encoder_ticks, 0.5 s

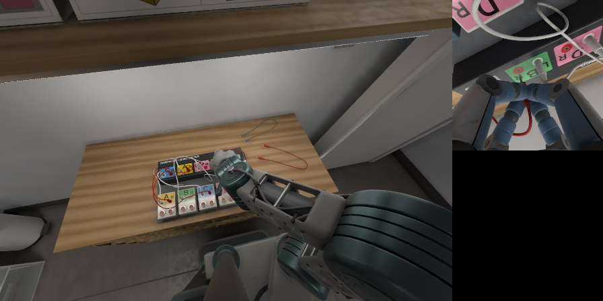R joints -61 -66 2 136 19 13 8, -5 511 112, -2 55 -83, -33 78 53, 3, tips 0 -10 155, 7 0 157, 0 12 158, -16 0 160. Torso joints 521. Base. Head 78 60. Camera -46 228 696, 10 49 -87, 98 -21 0
1349,1296,2066,3596,2267,2197,2143,3,0,-10,155,7,0,157,0,12,158,-16,0,160,521,0,0,2048,2936,2731

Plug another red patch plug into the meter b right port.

1345,1308,2089,3581,2260,2205,2136,0,0,8,143,-24,0,132,0,-23,132,24,0,131,521,0,0,2048,2936,2731
